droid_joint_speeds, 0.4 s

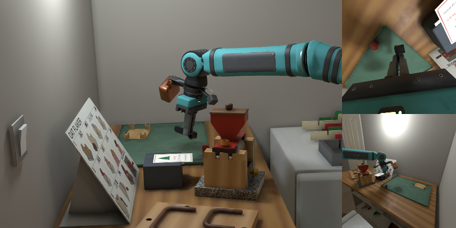R joints 35 0 94 3 74 -2, 596 -360 110, 18 -6 -98, 55 84 5, 5. Base. Camera 557 1390 616, 5 -97 -25, -100 -4 -5

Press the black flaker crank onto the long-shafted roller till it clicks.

[0.09, -0.44, 0.38, 0.08, -0.09, -0.49, 1.00, 0.000, 0.000, 0.000]
